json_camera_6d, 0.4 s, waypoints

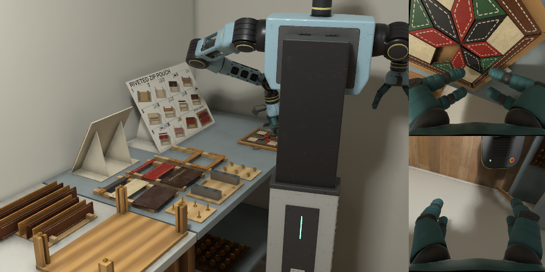R 696 -112 1832, 0 94 35, -96 -9 25, 112, tips 19 -66 131, 19 66 131, -19 66 131, -19 -66 131. L 306 -17 2052, 23 90 36, -9 -35 93, 32, tips 19 24 110, 19 -24 109, -19 -24 109, -19 24 109. Base. Camera 739, 0 -94 -35
{"right": {"position": [0.696, -0.112, 1.832], "rotation": [-0.267, 0.340, -0.902, -0.964, -0.093, 0.250], "gripper": 0.112, "thumb": [0.019, -0.066, 0.131], "index": [0.019, 0.066, 0.131], "middle": [-0.019, 0.066, 0.131], "ring": [-0.019, -0.066, 0.131]}, "left": {"position": [0.306, -0.017, 2.052], "rotation": [-0.968, 0.249, -0.005, -0.094, -0.348, 0.933], "gripper": 0.032, "thumb": [0.019, 0.024, 0.110], "index": [0.019, -0.024, 0.109], "middle": [-0.019, -0.024, 0.109], "ring": [-0.019, 0.024, 0.109]}, "base": [0.000, 0.000, 0.000]}

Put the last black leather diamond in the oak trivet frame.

{"right": {"position": [0.696, -0.112, 1.832], "rotation": [-0.267, 0.340, -0.902, -0.964, -0.093, 0.250], "gripper": 0.112, "thumb": [0.019, -0.066, 0.131], "index": [0.019, 0.066, 0.131], "middle": [-0.019, 0.066, 0.131], "ring": [-0.019, -0.066, 0.131]}, "left": {"position": [0.293, -0.055, 2.152], "rotation": [-0.692, 0.392, -0.606, -0.714, -0.251, 0.653], "gripper": 0.033, "thumb": [0.019, 0.024, 0.110], "index": [0.019, -0.025, 0.110], "middle": [-0.019, -0.024, 0.109], "ring": [-0.019, 0.024, 0.108]}, "base": [0.000, 0.000, 0.000]}
